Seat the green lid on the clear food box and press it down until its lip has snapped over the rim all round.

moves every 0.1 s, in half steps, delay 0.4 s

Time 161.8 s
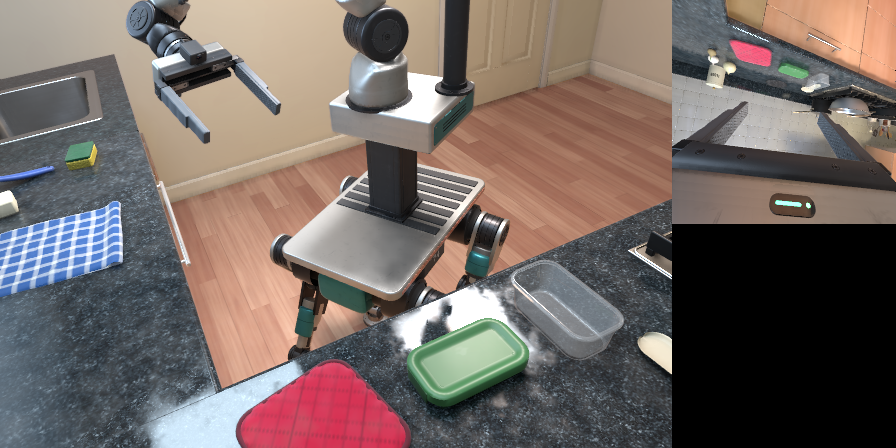C537 R454590443560541431574503567128e474507520

hold
R514504489501496507500
R534512471504488521500
R558520451508482532500
R573524438509478539500
R583528429511478540500
R591532422510478542500
R596536415508478541500
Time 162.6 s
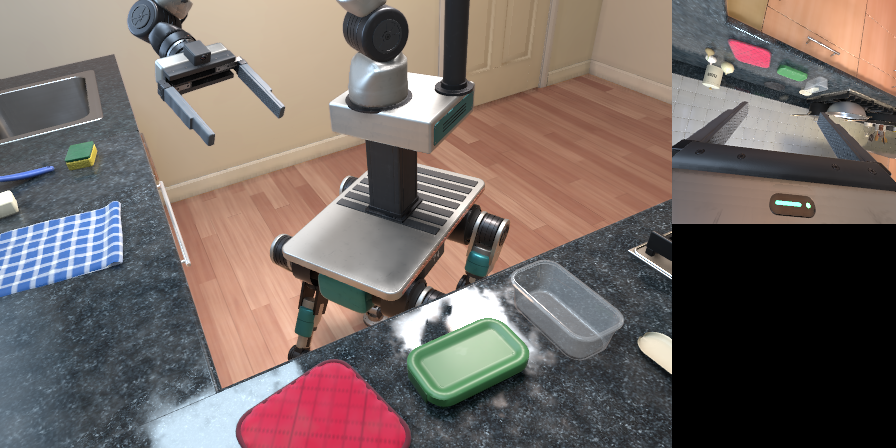C537 R457591440560545434572507570128e476506519

R599536412508478541500
R598538412509478539500
R597538413509478539500
R591540416508478541500
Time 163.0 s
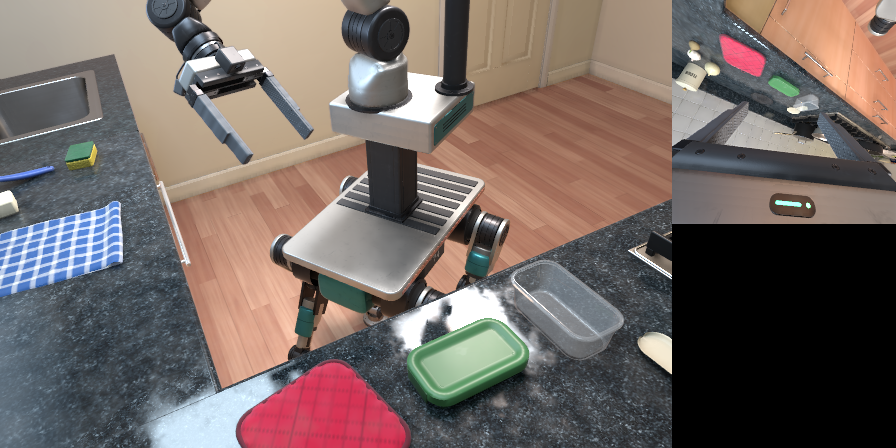C537 R471596428555562445559518579128e485503516

R587542420508478541500
R585542421508478541500
R581546424508478541500
R576546426508478541500
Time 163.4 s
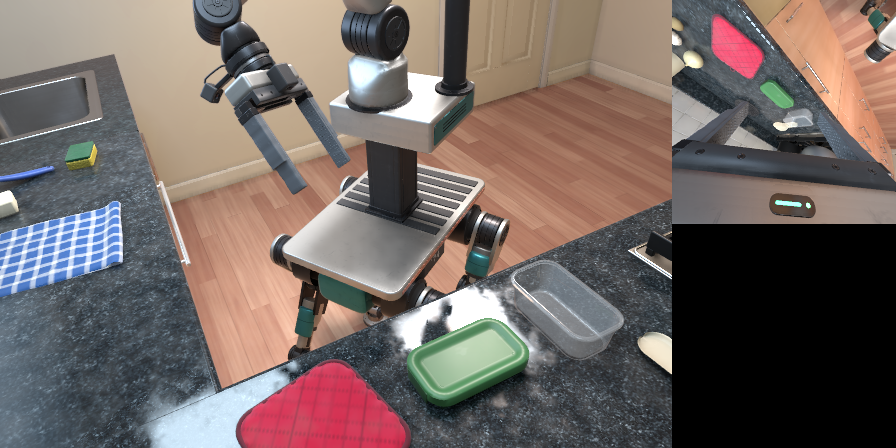C537 R487603413546577455542525587128e492502511

R573546432508478541500
R570546435509478539500
R567548437507478538500
R562550438507478540500
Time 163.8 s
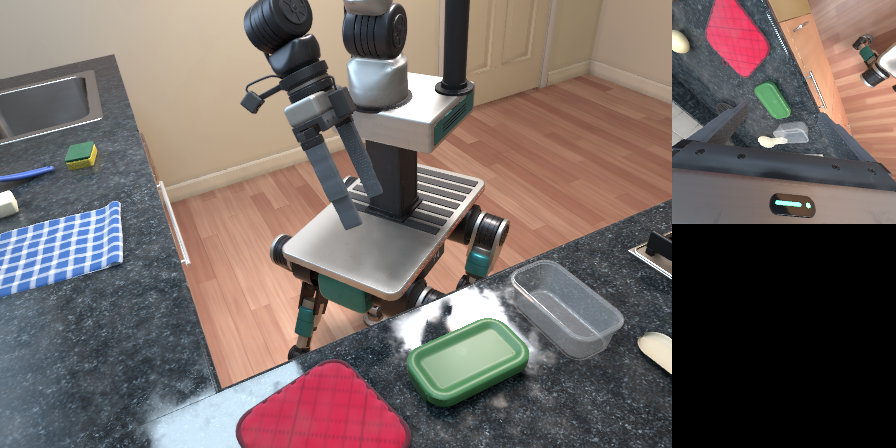C537 R502610400532588465524528593128e497505501

R559552441508478541500
R555552443508476541500
R552552446508476541500
R548552451508478541500
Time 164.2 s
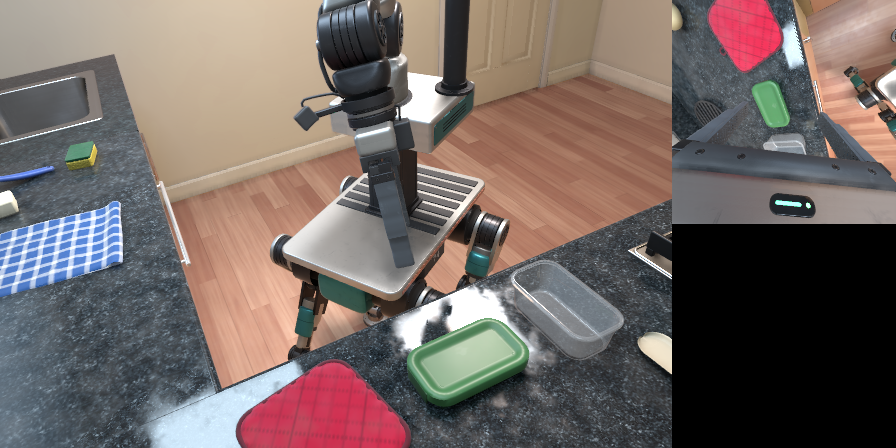C537 R514618389515595473505526596128e505510488

R544552454508478541500
R538550458508478541500
R531546463507478540500
R524540469507478540500
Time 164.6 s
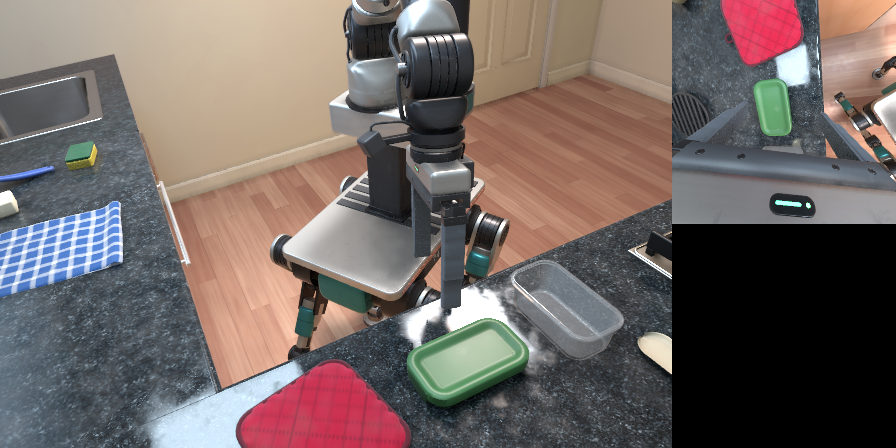C537 R523627380495598479485520597128e518519475

R519534476507478540500
R512524481506482531500
R507514490505488519500
hold
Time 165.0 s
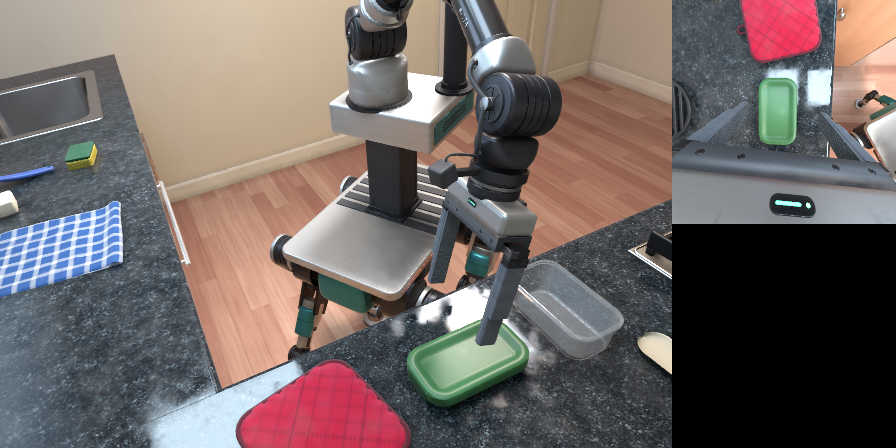C537 R529635373475595482470509595128e531532466

hold
hold
hold
R502534496
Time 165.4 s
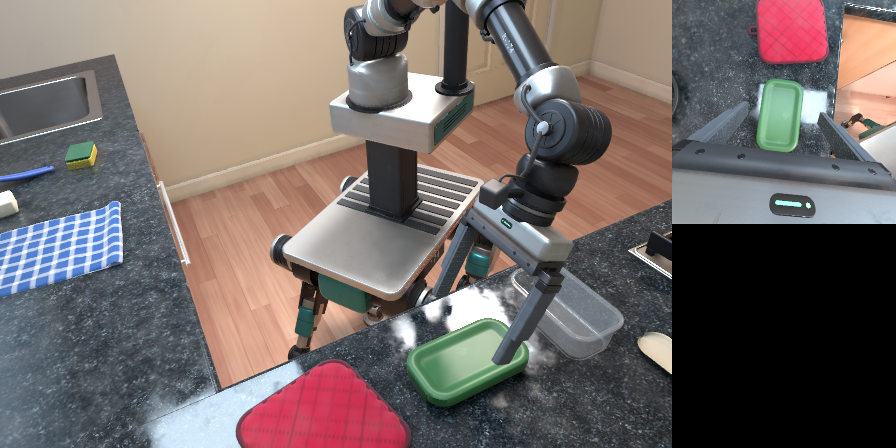C537 R531639370461590482460500591128e540542462

R502568495
R501594494
R500590496
R499568497
R500544500
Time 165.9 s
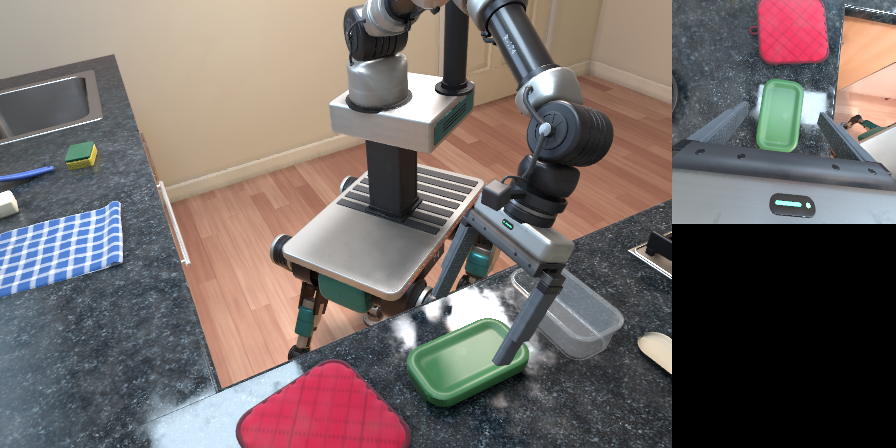C537 R531640369460590482459500591128e541543461

R500522500
hold
hold
R500500500500500500463
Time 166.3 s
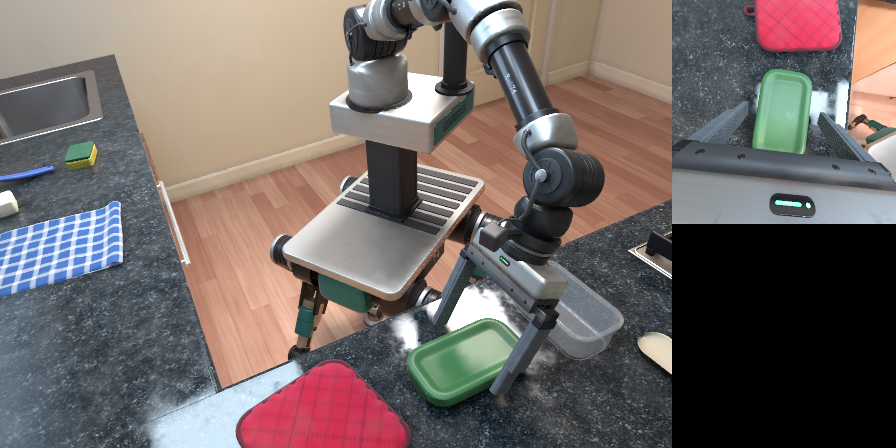C537 R531655369460590483459500591128e542551458

hold
hold
hold
hold
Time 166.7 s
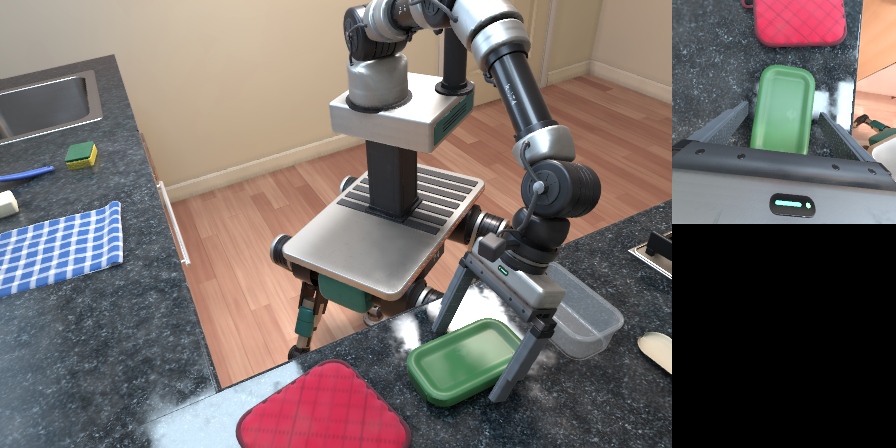C537 R531658369460590482459500591128e542553457

hold
R500500500500500500492
hold
hold
hold
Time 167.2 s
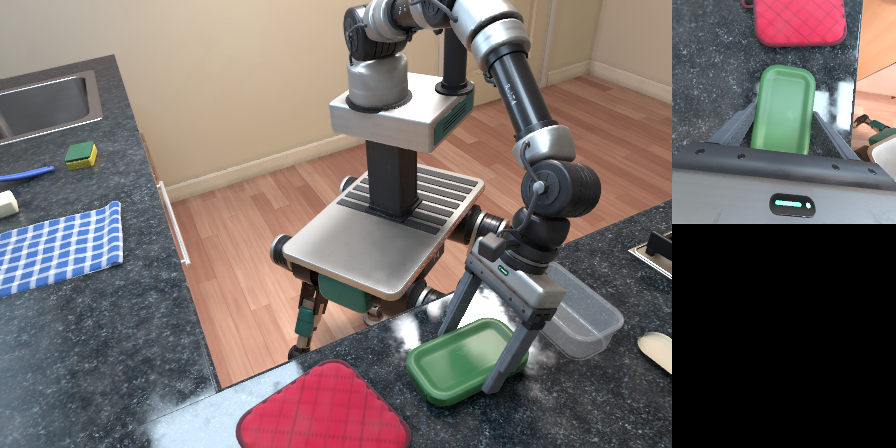C537 R531658369460590482459500591097e542553457

hold
R500460500500494500500
R500420500501486498500
R504392500502474496500
R509392504502464496500
R517406505502456496500
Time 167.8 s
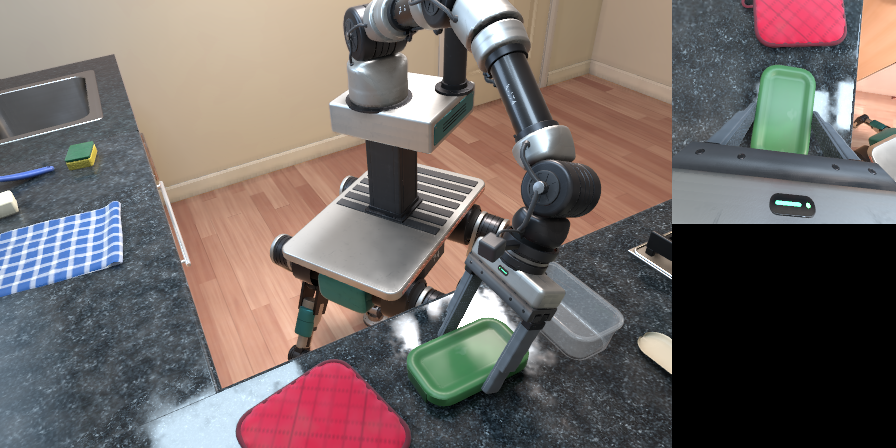C537 R531658369460590482459500591097e542553457

R526418509502454496500
R536440513503454497500
R545462517503454497500
R552480521503454497500
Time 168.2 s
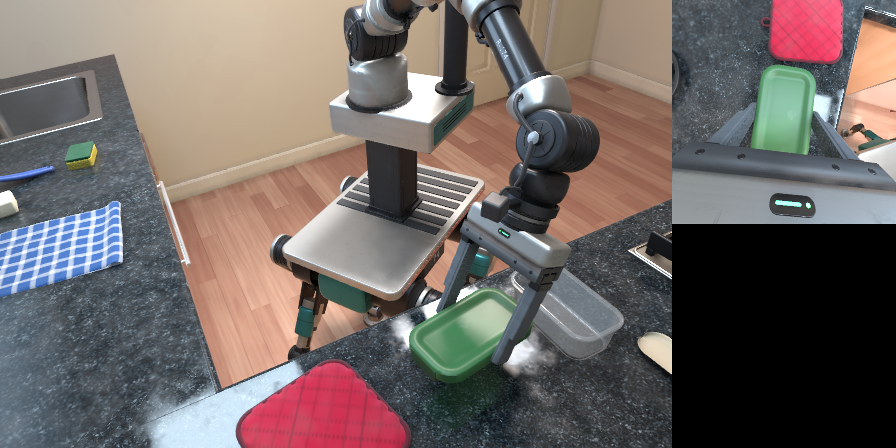C537 R532641369465591477445500584097e539541462

R556492522502454496500
R556498522502454495500
R556500522502454495500
R556500522504452495500
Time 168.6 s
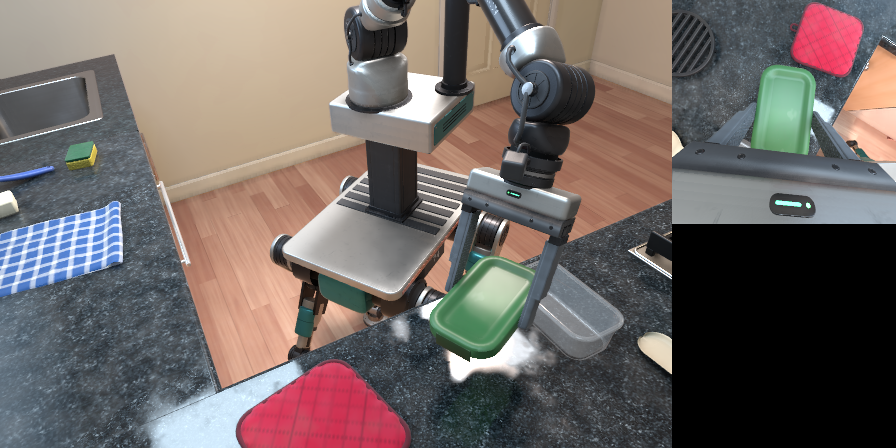C537 R539631371474592470425500566097e535530469

R558500521504452495500
R558500521504452495500
R555500520502456496500
R537498514502470496500
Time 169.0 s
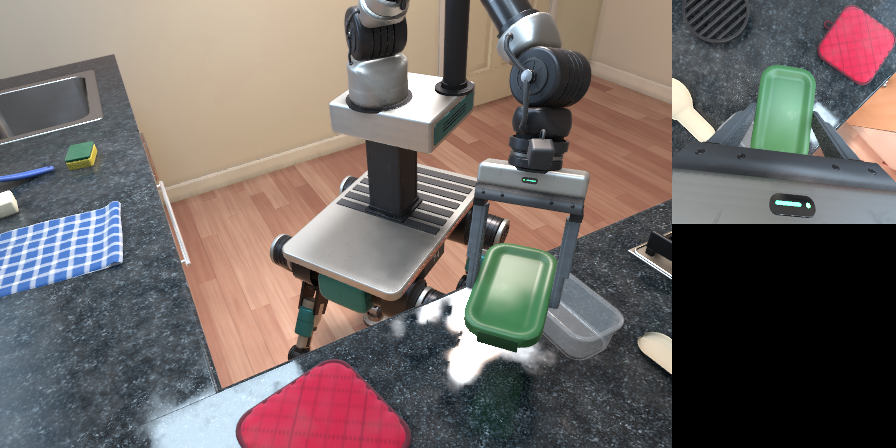C537 R548631375486593465410502543097e532525473

R518498508501484498500
R505500502
hold
hold
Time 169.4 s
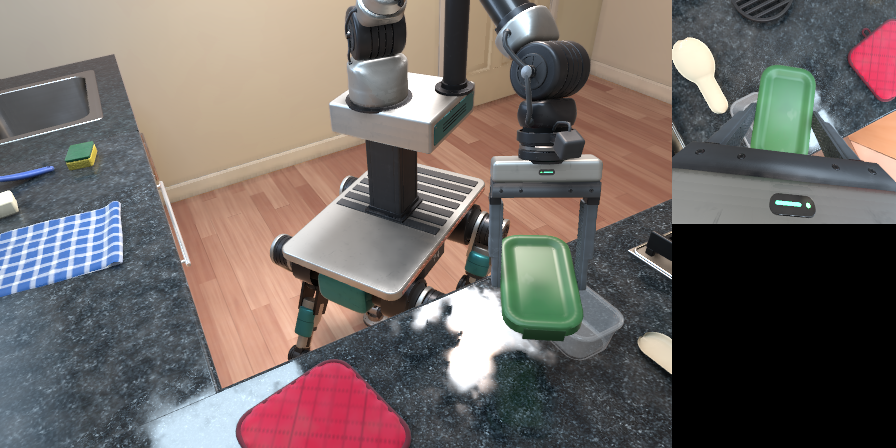C537 R557631378497594465402503517097e529522474

hold
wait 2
R500502500
hold
hold
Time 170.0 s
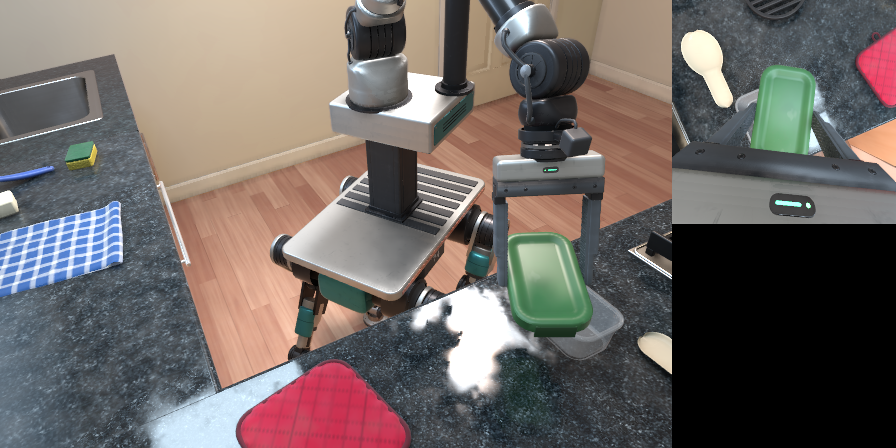C537 R559631379499594465401504513097e527522474

hold
R516500507500484500500
R535500515501470498500
R548498521502458496500
R551500522502454495500
R547504518502454495500
R537512514502454495500
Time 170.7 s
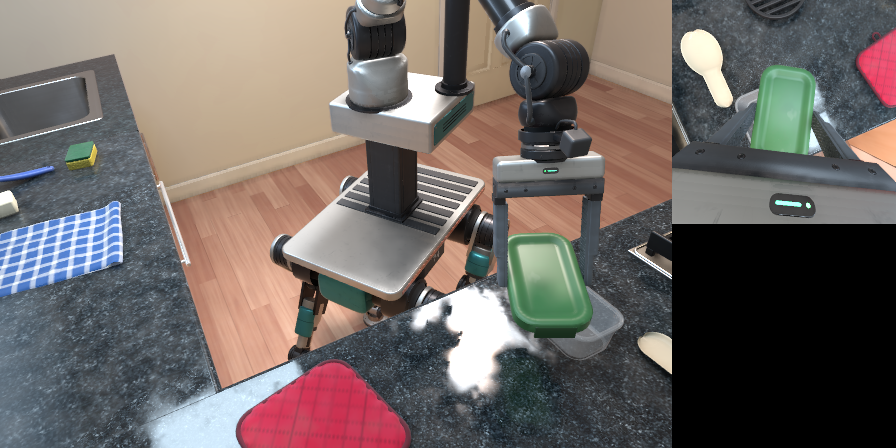C537 R559631379500594465401504511097e527522474

R526522509502454495500e453522473
R516530507502456495500e450528469
R509540504502468496500e463530471
R505544502
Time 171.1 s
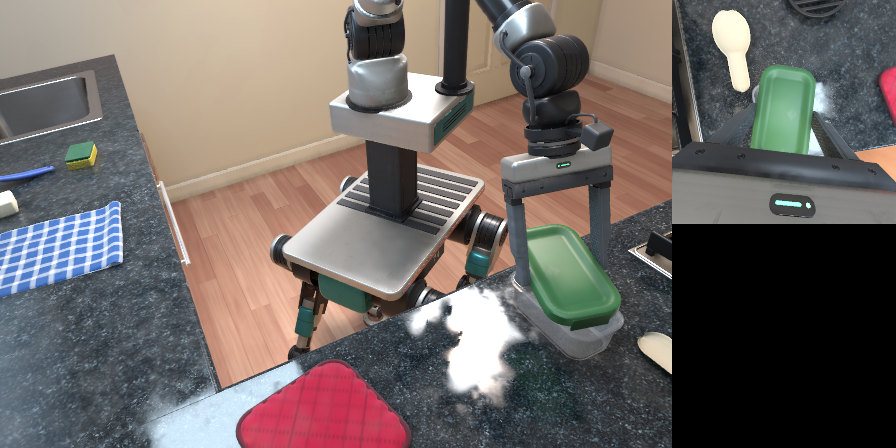C537 R567631383510594467401506486097e523522474

R504544502
R499538502
R496528505
R494516508
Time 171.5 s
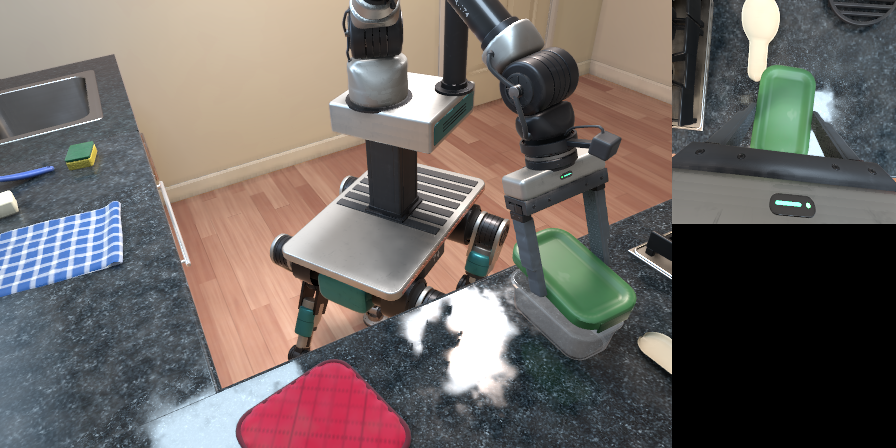C537 R571636384520594472408509462097e516526469

R496510509495500498500
R497508507489500495500
R498510505485500494500
R499510506485502494500
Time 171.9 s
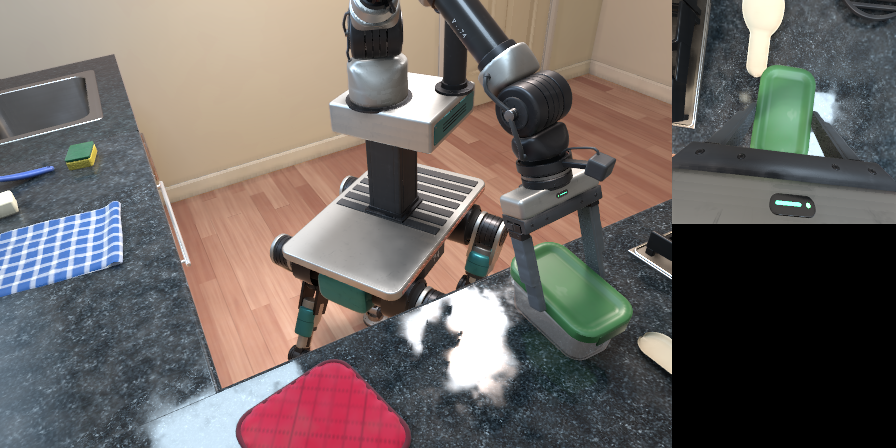C537 R571642384521594473409509460097e516529466

R501508507
R506504507494500499500
R507502505496500505500
R507504505496500509500
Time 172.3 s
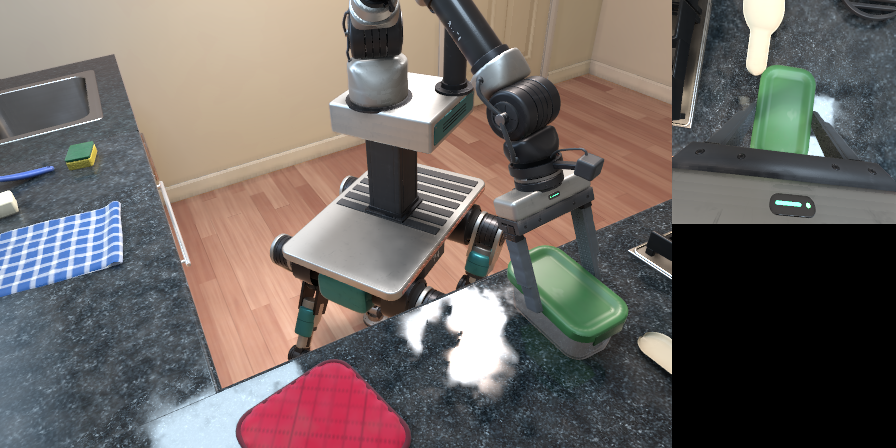C537 R571644386523592468409509459097e515527468

R507506503497500512500
R504508502494500513500
R503512499
R502512501
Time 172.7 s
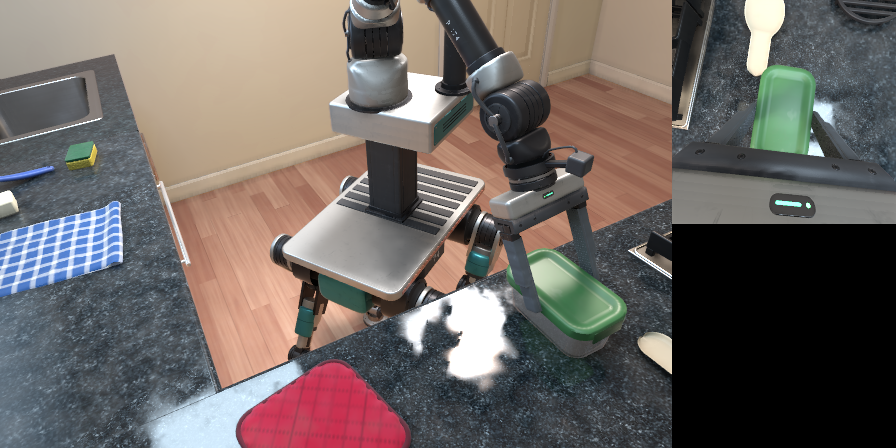C537 R571645387524590463409508459097e517525470

R500510500
hold
hold
R500514500
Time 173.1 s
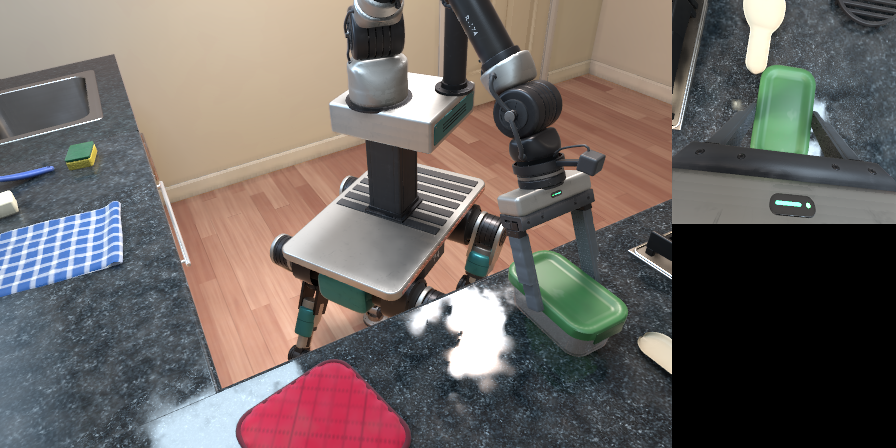C537 R572647387518590461409501459097e524524471

R500522500
R500530500
R500536500
R500542500
R500546500
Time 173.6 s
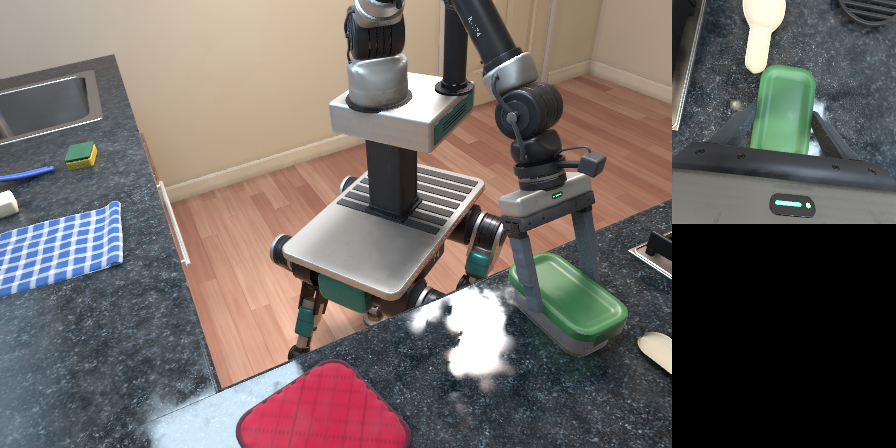C537 R572647387518590460409500459097e525524471

hold
R500546500
hold
hold
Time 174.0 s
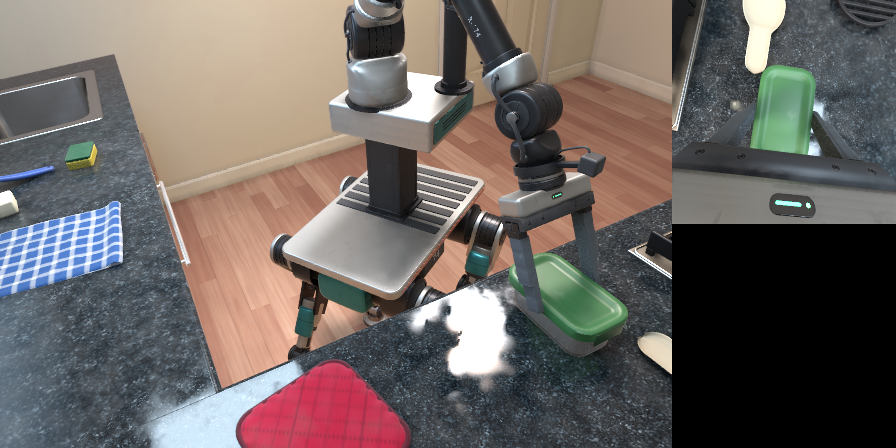C537 R572647387518590460409500459097e526525471

R500524500
R500508500504500502531
R500504500
hold
R501490503
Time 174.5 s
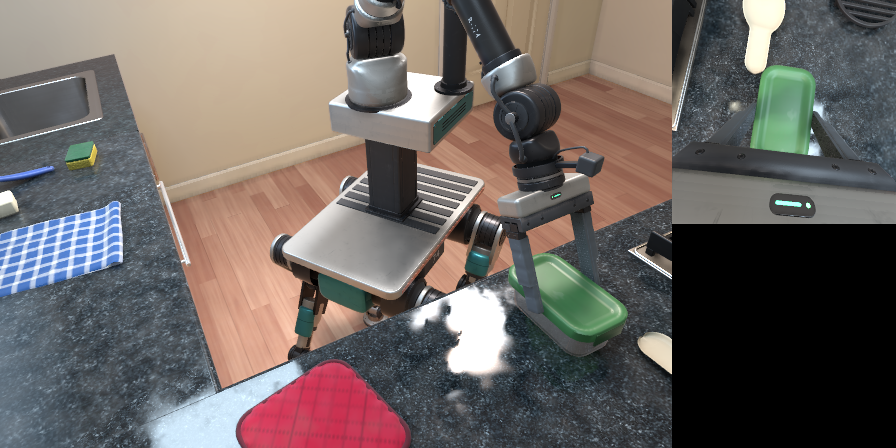C537 R572647387518589459409500459097e526525471

R499490502
R499466502
R498432505
R495398511
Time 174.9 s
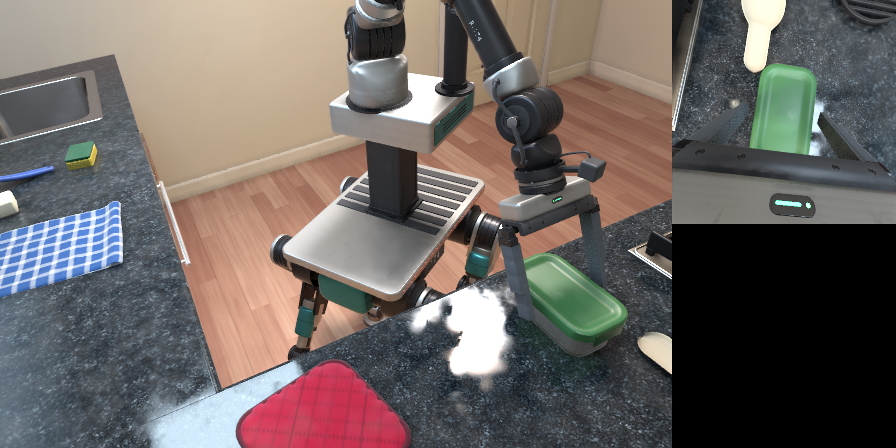C537 R572648387518590461409500459128e526525471

R491380520
R488376527
R484386532
R488422523
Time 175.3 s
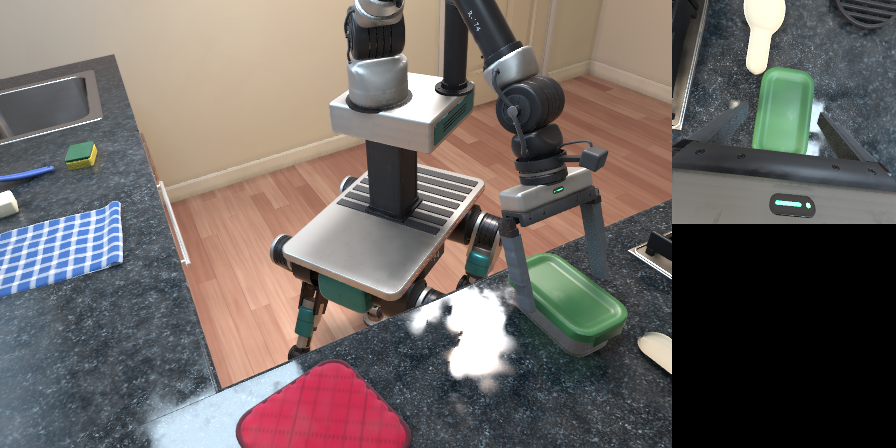C537 R572643387518590461409500459128e524522473

R494460513
hold
hold
hold
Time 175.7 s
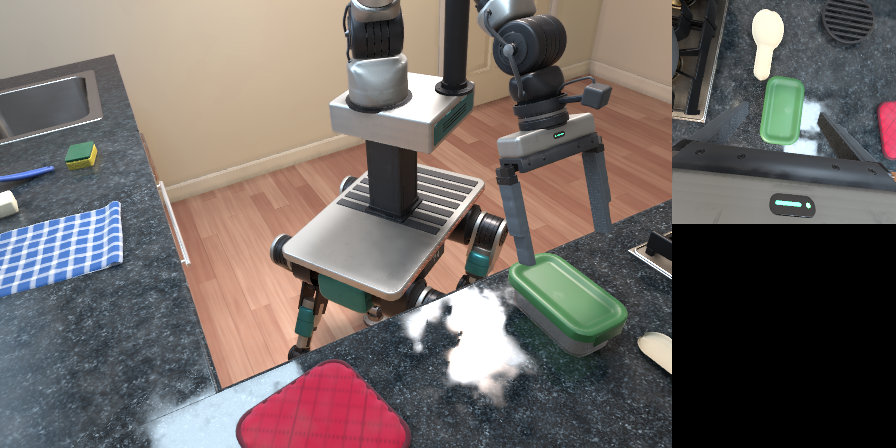C537 R570623391518590460409500459128e519513484

hold
hold
hold
hold
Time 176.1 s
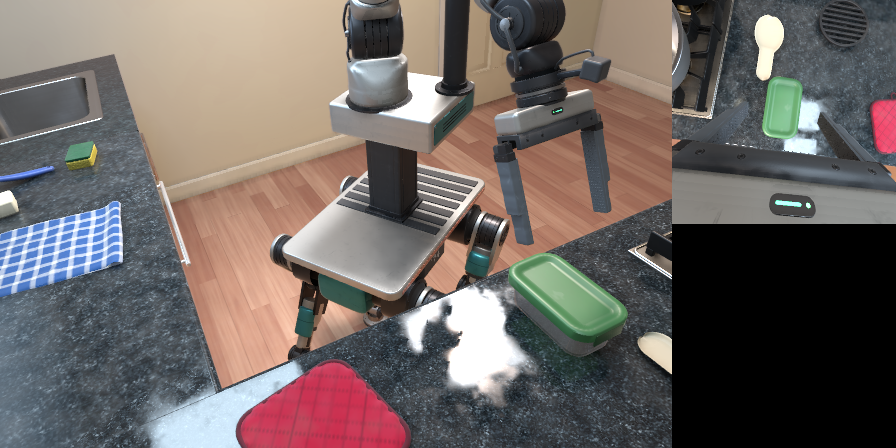C537 R569618393518590461409500459128e517510487

hold
hold
hold
hold
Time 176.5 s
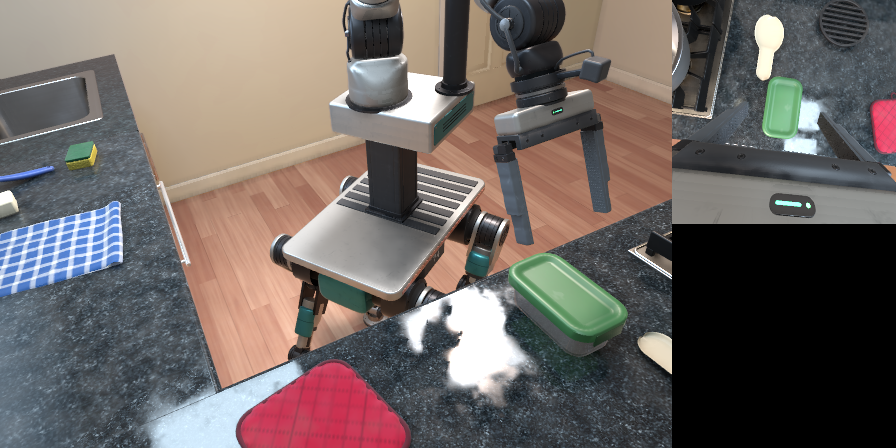C537 R569618393518590461409500459128e517511487

hold
hold
hold
hold
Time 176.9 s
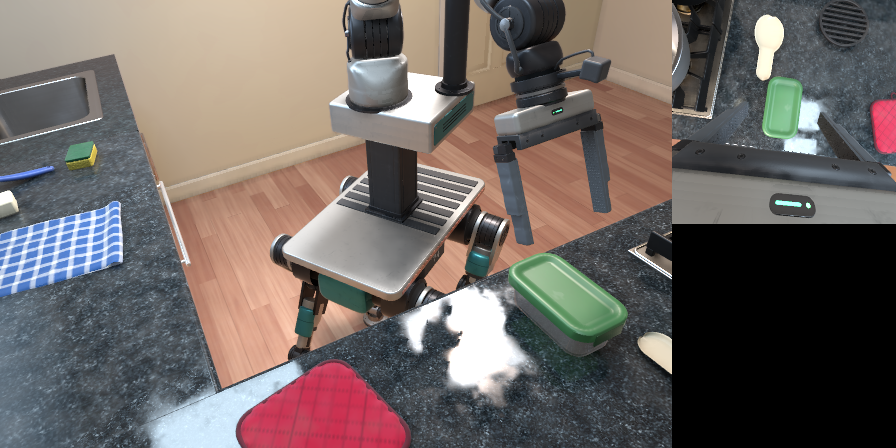C537 R569618393518590461409500459128e517511487

done
